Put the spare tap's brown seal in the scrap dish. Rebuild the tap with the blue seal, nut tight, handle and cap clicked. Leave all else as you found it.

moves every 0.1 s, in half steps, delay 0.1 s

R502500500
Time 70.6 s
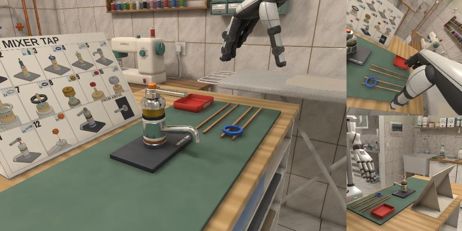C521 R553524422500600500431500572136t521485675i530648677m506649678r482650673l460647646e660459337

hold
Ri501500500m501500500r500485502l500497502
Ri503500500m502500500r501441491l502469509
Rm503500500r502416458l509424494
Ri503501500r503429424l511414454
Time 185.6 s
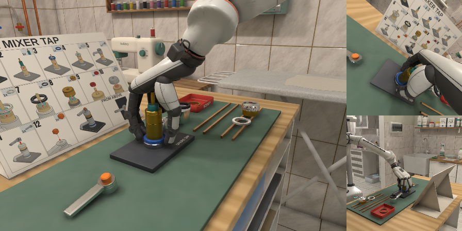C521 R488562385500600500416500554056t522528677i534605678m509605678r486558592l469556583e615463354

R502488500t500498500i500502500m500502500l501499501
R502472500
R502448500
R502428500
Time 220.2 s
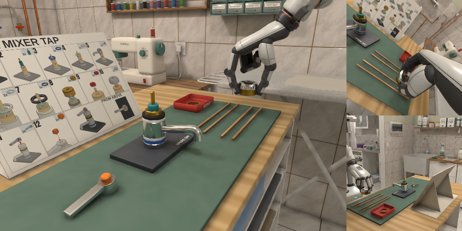C521 R555547432500600501411500545039t521536676i535596678m509597677r486560580l469559573e650458344

R425466446498442500500
R423468444498442502500
R423468442496442502500
R423468444496444502500
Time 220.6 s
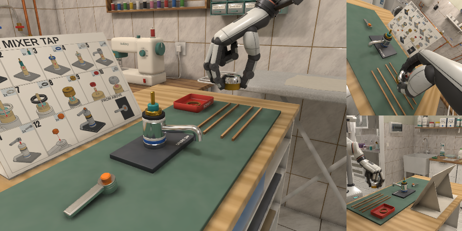C521 R538539421501600501400501503039t521536676i535596678m509597677r485561579l469559573e643458352

R421468444496442502500
R421468444496442502500
R423470444496442502500
R425470444498442502500t505533490
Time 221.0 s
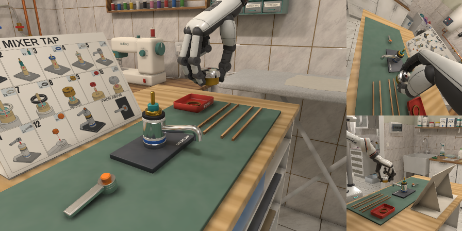C521 R521533408501600501408501460039t521536676i535596678m509597677r485561579l469559573e629460362

R423470444498442502500
R423476444496446502500
R421484442496450502500
R427494446498456500500
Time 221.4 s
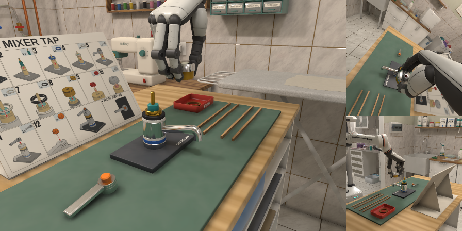C521 R504527396500600501434501425039t522536676i535596678m509597677r485561579l469559573e610469370

R438502455498462500500
R452508464496468502500
R473518479498484502500
R491520490
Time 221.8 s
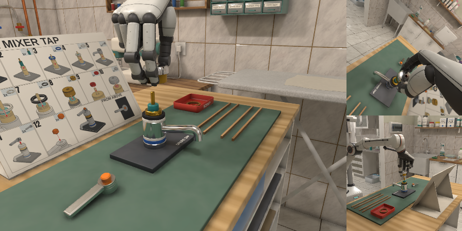C521 R489527386500600500460500408039t522536676i535596678m509597677r485561579l469559573e589484375

R500510496
hold
R502496500
hold
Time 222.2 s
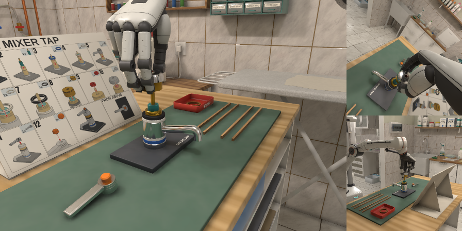C521 R488530385500600500461500408039t522536676i535596678m509597677r485561579l469559573e588485375

hold
hold
R506496500
hold
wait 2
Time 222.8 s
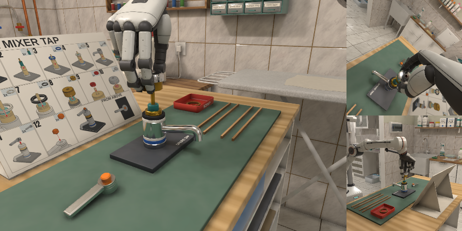C521 R488530385500600500461500408039t522536676i535596678m509597677r485561579l469559573e589485375

R504504500
R506514500
R504522500
R504526500500500500500
R504526500
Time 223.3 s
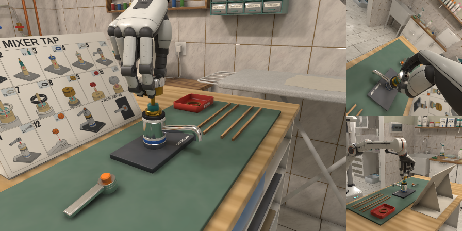C521 R488533385500600500461500408039t522536676i535596678m509597677r485561579l469559573e589484374

R504522500
R502518500
R502516500i496481495m500485495
R504518498
